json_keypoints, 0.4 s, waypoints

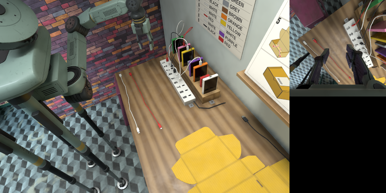R 634 164 219, 2 1 -100, 86 -52 2, 50. Base. Camera 497 -696 798, 3 66 -75, 94 -28 -20
{"arm": {"points": [631.8, 163.7, 338.9, 604.4, 182.6, 218.4, 664.6, 146.3, 219.5]}, "base": [0.0, 0.0, 0.000]}

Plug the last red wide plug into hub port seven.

{"arm": {"points": [521.7, 208.9, 303.2, 487.1, 208.5, 183.0, 557.3, 208.2, 183.3]}, "base": [0.1, 0.0, 0.000]}
